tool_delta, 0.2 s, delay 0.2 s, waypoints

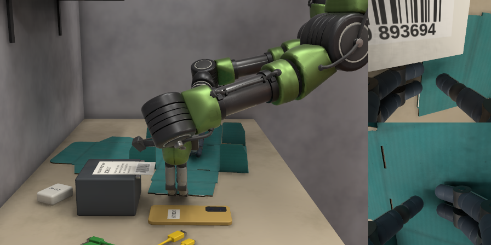R 28 334 1111, -12 90 -41, 6 42 91, 13, tips 0 -16 145, 12 15 147, -12 14 147. L -8 337 874, 5 90 42, 10 -43 90, 13, tips 0 16 145, 12 -14 146, -12 -15 146. Base. Camera 363, 0 23 97, 100 0 0

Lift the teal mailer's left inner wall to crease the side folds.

R500504511500500501501t500500500i500500500m500500500 L501506510500500500501t500500500i500500501m500500500 B501500500
